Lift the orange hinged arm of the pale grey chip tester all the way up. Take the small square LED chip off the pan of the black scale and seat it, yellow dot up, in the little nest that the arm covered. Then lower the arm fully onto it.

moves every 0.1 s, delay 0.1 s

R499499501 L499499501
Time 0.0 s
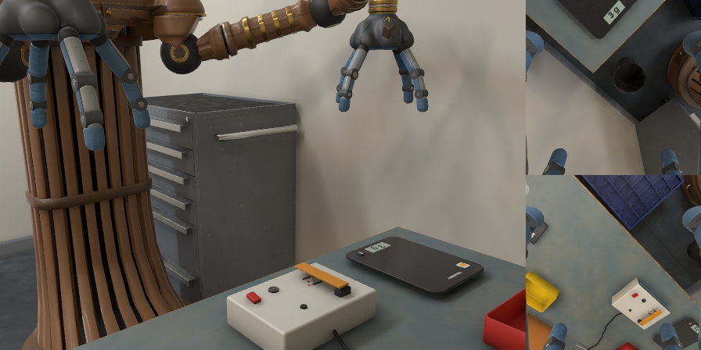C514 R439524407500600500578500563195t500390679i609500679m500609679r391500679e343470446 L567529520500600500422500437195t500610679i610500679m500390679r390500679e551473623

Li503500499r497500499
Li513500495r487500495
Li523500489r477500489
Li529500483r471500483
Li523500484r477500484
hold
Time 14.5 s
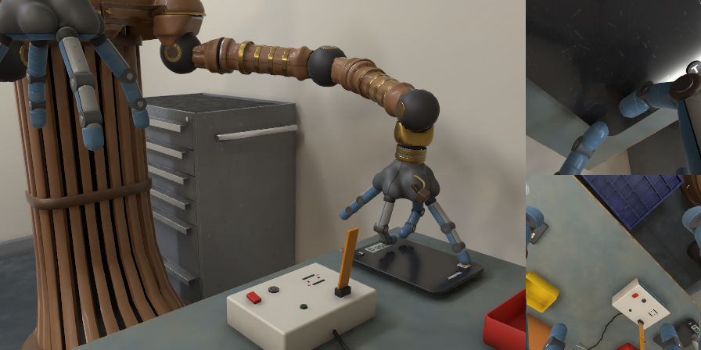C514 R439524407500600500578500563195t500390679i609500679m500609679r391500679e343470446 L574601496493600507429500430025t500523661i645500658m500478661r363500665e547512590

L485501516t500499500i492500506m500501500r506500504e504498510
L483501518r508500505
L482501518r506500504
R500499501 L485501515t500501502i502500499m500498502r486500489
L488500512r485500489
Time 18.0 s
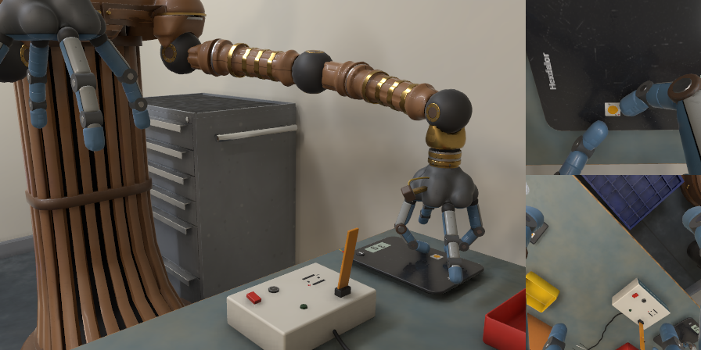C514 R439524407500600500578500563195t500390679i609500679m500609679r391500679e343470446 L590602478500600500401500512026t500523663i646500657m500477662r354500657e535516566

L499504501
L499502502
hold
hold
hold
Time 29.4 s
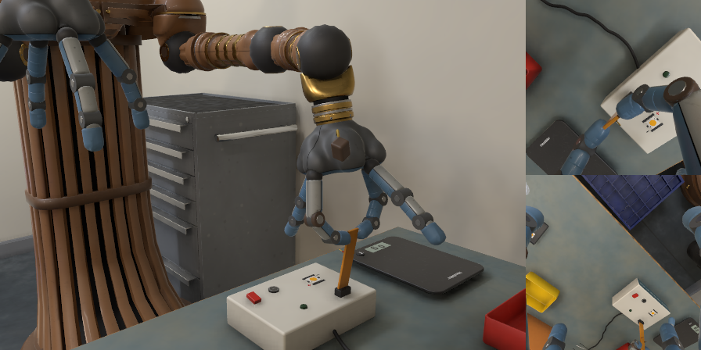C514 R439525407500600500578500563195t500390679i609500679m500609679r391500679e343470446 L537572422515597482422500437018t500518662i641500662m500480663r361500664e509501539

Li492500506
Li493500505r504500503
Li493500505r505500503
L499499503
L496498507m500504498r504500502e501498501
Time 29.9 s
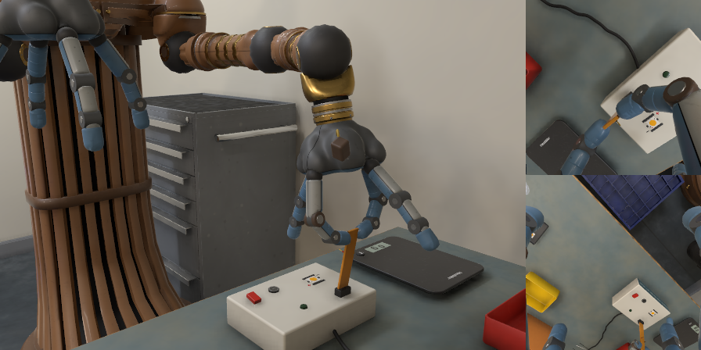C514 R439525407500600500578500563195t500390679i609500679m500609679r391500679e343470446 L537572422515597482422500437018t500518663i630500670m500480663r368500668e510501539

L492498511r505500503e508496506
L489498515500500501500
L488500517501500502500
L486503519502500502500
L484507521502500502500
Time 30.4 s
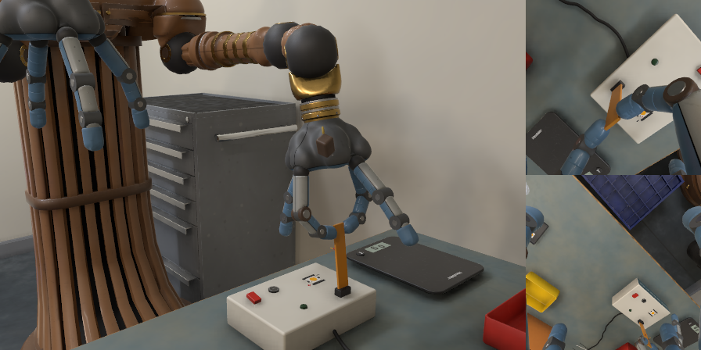C514 R439524407500600500578500563195t500390679i609500679m500609679r391500679e343470446 L531572429514597483422500437018t500518663i629500671m500480663r373500671e519499547

L483512523502500502500e512505511
L483516522502500502500e510508510
L486519519502500502500e506509505
L488522516502500503500
L491522513502500502500
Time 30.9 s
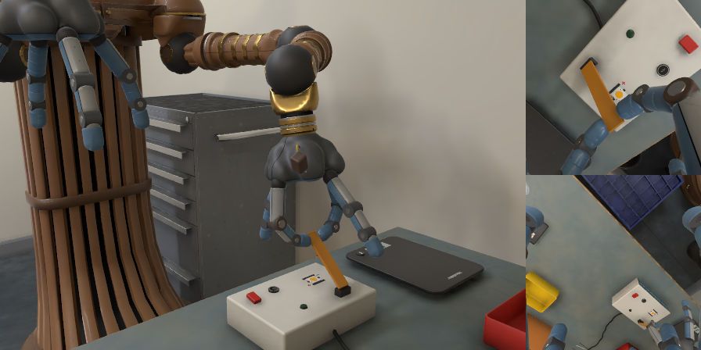C514 R439524407500600500578500563195t500390679i609500679m500609679r391500679e343470446 L523581440512598486422500437018t500518663i629500671m500480663r373500671e526502554

L493521510502500502500
L496517506
L497514504501500501500
L498510503
L499507503501500501500
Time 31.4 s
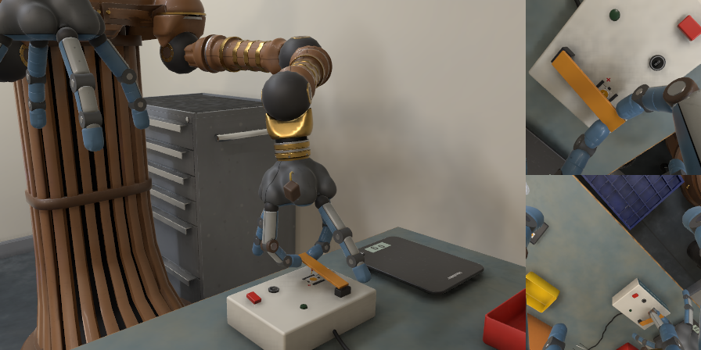C514 R439525407500600500578500563195t500390679i609500679m500609679r391500679e343470446 L521591443510599488422500437018t500518663i629500671m500480663r373500671e526507555

L500505502
L500504502
L500502502
L500501501
L500501501
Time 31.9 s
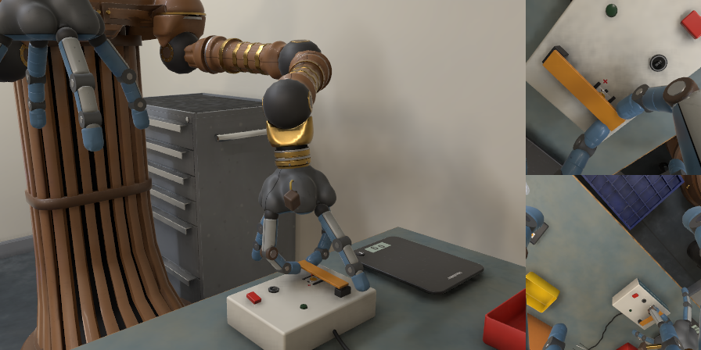C514 R439524407500600500578500563195t500390679i609500679m500609679r391500679e343470446 L520593443509599489422500437018t500518663i629500671m500480663r373500671e526509554

hold
L500500502
L500501502
hold
L500500501
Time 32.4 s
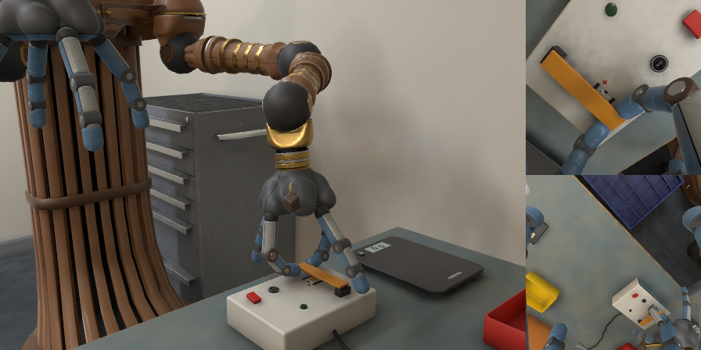C514 R439524407500600500578500563195t500390679i609500679m500609679r391500679e343470446 L520594443509599489422500437018t500518663i629500671m500480663r373500671e526509554

L500500501
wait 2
L500499501t500499499m500502499
Lt500500501m500501500
L500498502t500501500m500499500
L500497502t500502500m500498500e497498496
Lt500503499m500497499
L500497501t500503500m500497500
L500494501t500508500i507500495m500492500r492500495
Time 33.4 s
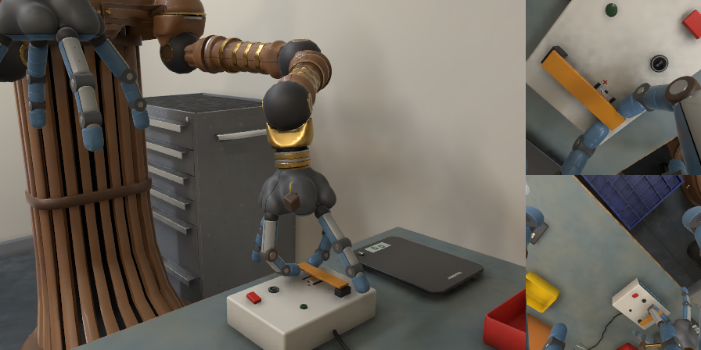C514 R439525407500600500578500563195t500390679i609500679m500609679r391500679e343470446 L520594443509599489422500437023t500521663i629500671m500478663r373500671e526508554

L500490502t500513501i512500491m500487502r487500491
L499485503t500514506i513500490m500484509r486500490
L498479504t500511508i510500492m500489508r490500492
L495472507t500507507i507500495r494500495e502486501
L492466511t500503503r496500497e504481505
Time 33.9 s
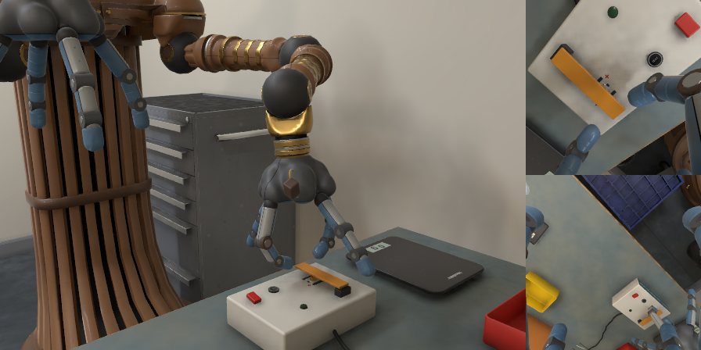C514 R439525407500600500578500563195t500390679i609500679m500609679r391500679e343470446 L520586444509599488422500437057t500538670i643500660m500461671r358500661e528503556

L489465516t500503502e506482507
L486467518i501500499r499500499e506483508
L486472518t500499499
L489479516t500497497
L491485512t500499499r499500499
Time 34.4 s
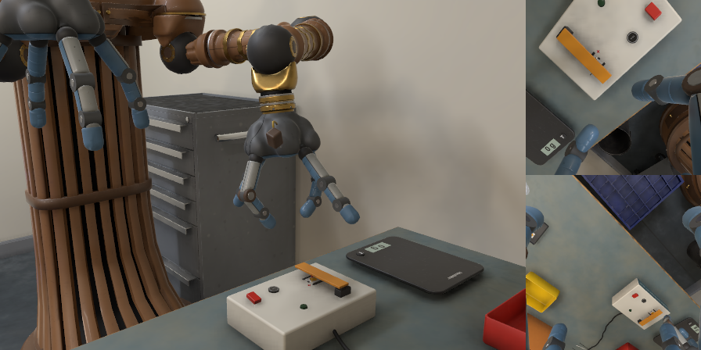C514 R439524407500600500578500563195t500390679i609500679m500609679r391500679e343470446 L513569452510599488422500437060t500540672i644500659m500461671r355500658e532493562

L494491509
L497496505
L499498503
hold
hold
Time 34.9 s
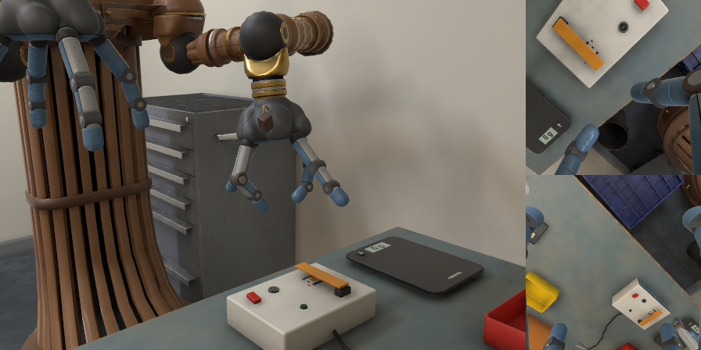C514 R439525407500600500578500563195t500390679i609500679m500609679r391500679e343470446 L511566455509599489422500437059t500540671i645500659m500461671r354500658e533492564

hold
hold
hold
hold
hold
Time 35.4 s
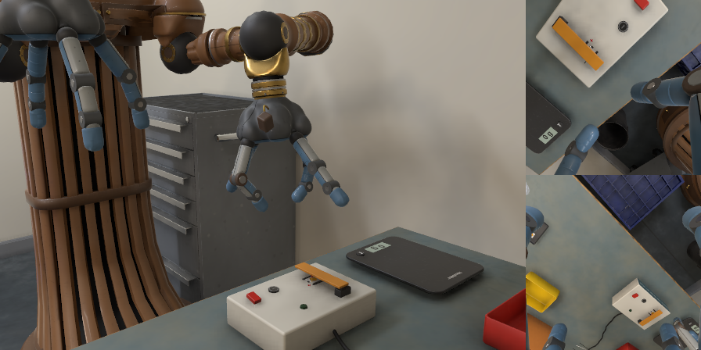C514 R439524407500600500578500563195t500390679i609500679m500609679r391500679e343470446 L511566455509599489422500437059t500540671i645500659m500461671r354500658e533492564

hold
hold
hold
hold
hold
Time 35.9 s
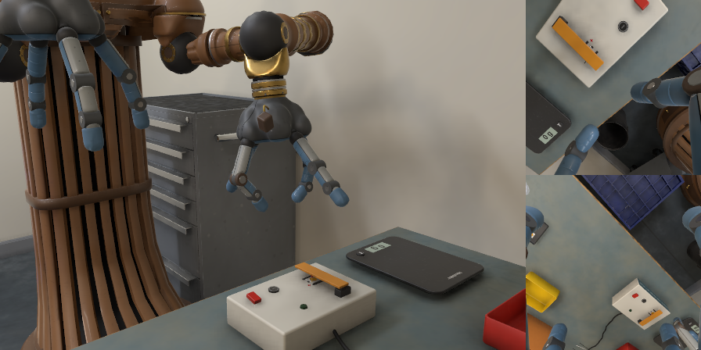C514 R439524407500600500578500563195t500390679i609500679m500609679r391500679e343470446 L511566455509599489422500437059t500540671i645500659m500461671r354500658e533492564

done
